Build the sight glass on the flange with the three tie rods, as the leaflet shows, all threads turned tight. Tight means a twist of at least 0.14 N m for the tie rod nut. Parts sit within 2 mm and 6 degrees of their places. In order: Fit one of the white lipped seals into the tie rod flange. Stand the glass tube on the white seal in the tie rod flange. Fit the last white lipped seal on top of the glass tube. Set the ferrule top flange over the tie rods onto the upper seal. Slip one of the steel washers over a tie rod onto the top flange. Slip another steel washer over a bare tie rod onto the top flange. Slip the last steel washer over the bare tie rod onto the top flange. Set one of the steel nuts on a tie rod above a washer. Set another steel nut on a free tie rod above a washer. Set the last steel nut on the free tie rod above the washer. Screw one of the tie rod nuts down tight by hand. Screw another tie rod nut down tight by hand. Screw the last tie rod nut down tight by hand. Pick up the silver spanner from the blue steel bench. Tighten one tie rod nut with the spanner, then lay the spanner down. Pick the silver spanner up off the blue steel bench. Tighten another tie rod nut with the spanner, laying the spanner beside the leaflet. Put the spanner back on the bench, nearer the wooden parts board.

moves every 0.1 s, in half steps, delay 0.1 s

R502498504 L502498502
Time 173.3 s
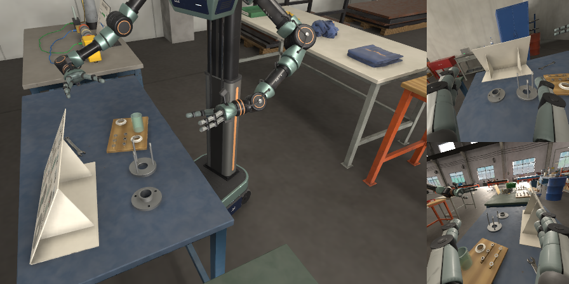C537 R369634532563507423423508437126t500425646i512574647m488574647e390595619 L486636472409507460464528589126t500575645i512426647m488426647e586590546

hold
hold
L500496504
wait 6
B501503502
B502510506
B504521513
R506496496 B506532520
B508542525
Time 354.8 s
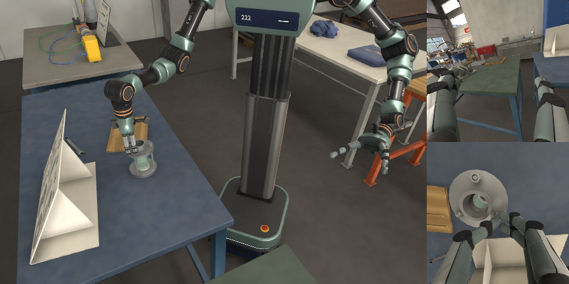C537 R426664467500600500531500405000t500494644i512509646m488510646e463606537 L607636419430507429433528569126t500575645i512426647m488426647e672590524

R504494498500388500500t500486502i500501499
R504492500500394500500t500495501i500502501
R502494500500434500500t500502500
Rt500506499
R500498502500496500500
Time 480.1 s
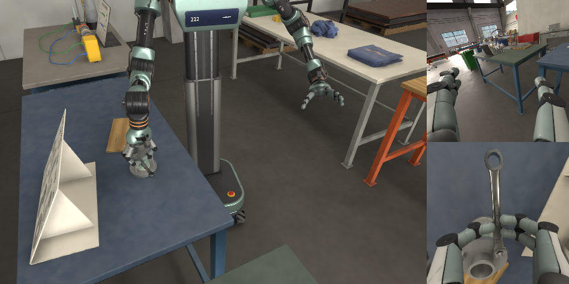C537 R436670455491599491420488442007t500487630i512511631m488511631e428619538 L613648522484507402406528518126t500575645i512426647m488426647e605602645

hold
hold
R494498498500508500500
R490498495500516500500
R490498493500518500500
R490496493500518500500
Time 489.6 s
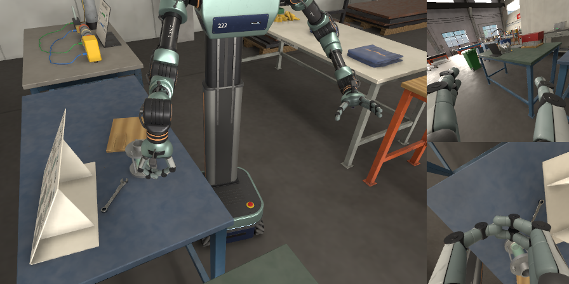C537 R457656422488599498401488495000t500497626i512502628m488502628e457608502 L641648500484507402406528518126t500575645i512426647m488426647e633602623

R444560526503508492500t500483503i500517502m500517502
R423574535501510490500t500478505i500519503m500521503
R409580546501512490500t500484503i500516502m500516502
R400576551501516490500
R394572557501518492500t500498500i500503500m500502500
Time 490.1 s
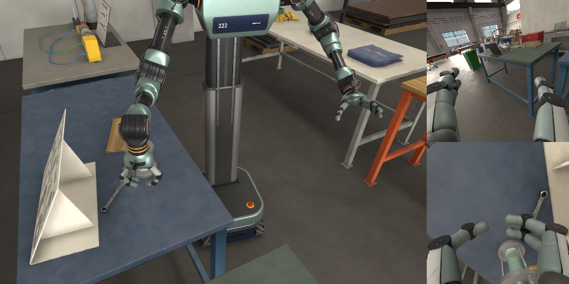C537 R443672429494600500400494502025t500478630i512519631m488520631e445611508 L641648500484507402406528518126t500575645i512426647m488426647e633602623

R392564559499520492500
R400556553498520494500t500501500
R417552544498518496500i500499500
R442548530498512498500m500499500
R473534516498506500500t500501500
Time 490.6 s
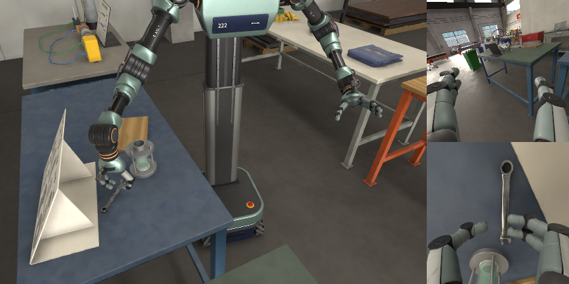C537 R414691443500600501402500521029t500476629i512522631m488523631e429610518 L641648500484507402406528518126t500575645i512426647m488426647e633602623

R496518504t500501500i500499500
R502510502t500501500m500499500
hold
hold
R500504500
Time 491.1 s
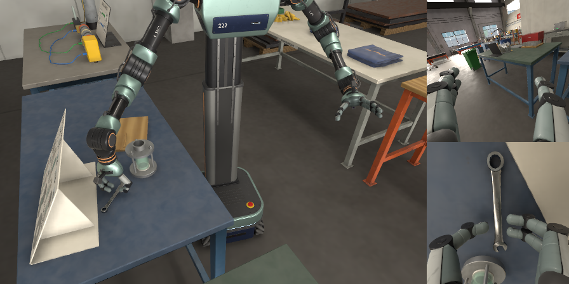C537 R413695444500600500403500522027t500477629i512521631m488521631e429610518 L641648500484507402406528518126t500575645i512426647m488426647e633602623

R500508496
R500510496
R500510498
R500510500
R500508502
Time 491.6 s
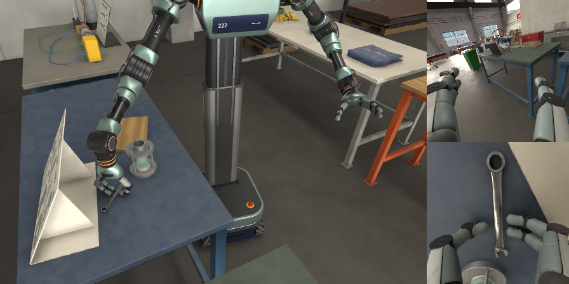C537 R413698443500600500402500522027t500478629i512521631m488521631e431609515 L641648500484507402406528518126t500575645i512426647m488426647e633602623

R500504502
hold
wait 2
Rt500504500i500495500m500495500
hold
Rt500504500
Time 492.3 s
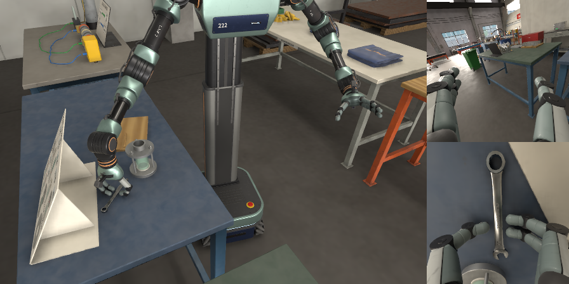C537 R413698443500600500402500522023t500479629i512519630m488519630e432609514 L641648500484507402406528518126t500575645i512426647m488426647e633602623

Rt500503500i500495500m500495500
Rt500503500i500496500
Ri500496500m500496500
Rt500503501i500496501m500496501
R500502504t500504501i500496501m500496501
Ri500496500m500496500
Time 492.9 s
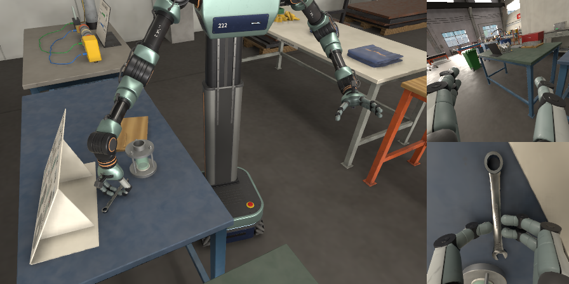C537 R413698443500600500402500522011t500484629i512512630m488512630e432609514 L641648500484507402406528518126t500575645i512426647m488426647e633602623

Rt500502498i500498498m500498498
R500502504i500498498m500498498
R500496504
R500486504
R500480502
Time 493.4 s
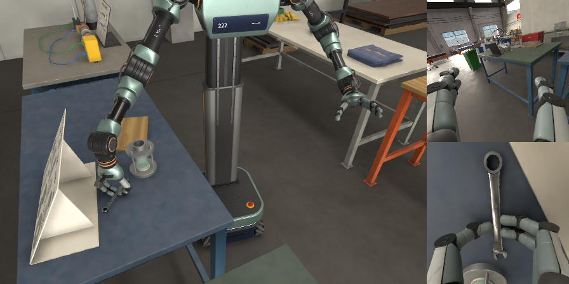C537 R413698443500600500402500522009t500485629i512511630m488511630e431609514 L641648500484507402406528518126t500575645i512426647m488426647e633602623

R500472502t500503499i500498500m500498500
R500460502t500504499
R504442502i500497499m500497499
R510424505t500504499i500497499m500494498
R514412505t500505498i500497499m500493497
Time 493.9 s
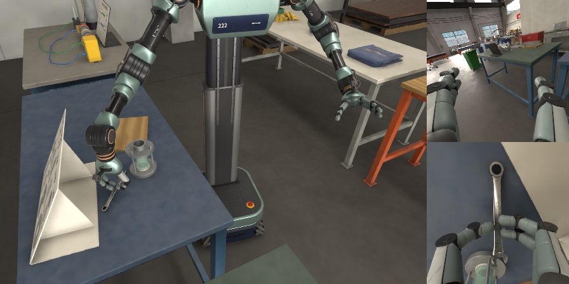C537 R413689443500600500403500522007t500487629i512509630m488511631e427609519 L641648500484507402406528518126t500575645i512426647m488426647e633602623

R516404505t500505498i500497499
R518402505t500504498i500496499m500496498
R518402505t500500502i500499502m500499502
R518398503t500502503i500499502m500499502
R514412503
